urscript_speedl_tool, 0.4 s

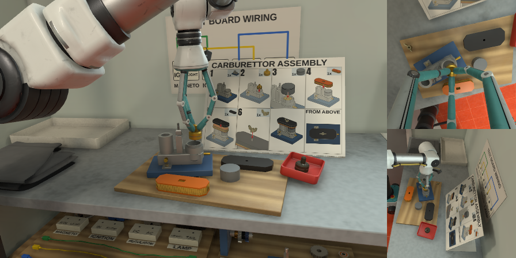R -11 237 764, 0 100 -1, 46 -1 -89, 8, tips 0 -9 199, 9 5 199, -9 6 199. Base. Camera 370, -2 31 95, 100 6 0

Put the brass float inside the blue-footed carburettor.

speedl(in_tool([-0.002, -0.003, 0.004, 0.00, 0.00, 0.00]), a=5)
rq_move(255)
set_thumb([0.000, 0.000, 0.000])
set_index([0.000, 0.000, 0.000])
set_middle([0.000, 0.000, 0.000])
set_base([0.000, 0.000, 0.000])
